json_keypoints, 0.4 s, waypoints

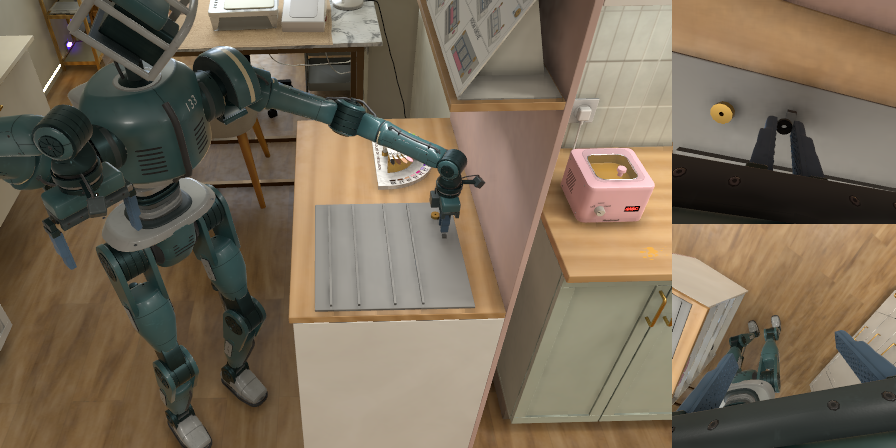R 375 -301 506, 0 0 -100, 0 -100 0, 110. L 501 542 47, 0 1 -100, 71 -70 0, 17. Base. Camera 1137 -554 1191, -51 53 -68, 73 68 -1
{"right": {"points": [375.4, -300.7, 626.0, 375.3, -235.5, 506.1, 375.4, -365.5, 505.9]}, "left": {"points": [500.4, 540.6, 167.3, 514.0, 528.6, 47.2, 487.8, 554.6, 47.3]}, "base": [0.0, 0.0, 0.000]}

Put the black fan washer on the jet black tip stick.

{"right": {"points": [375.1, -300.5, 626.1, 375.0, -235.4, 506.2, 375.1, -365.4, 506.1]}, "left": {"points": [370.3, 605.1, 224.8, 377.7, 598.8, 104.7, 363.5, 612.8, 104.8]}, "base": [-0.2, 0.0, 0.000]}
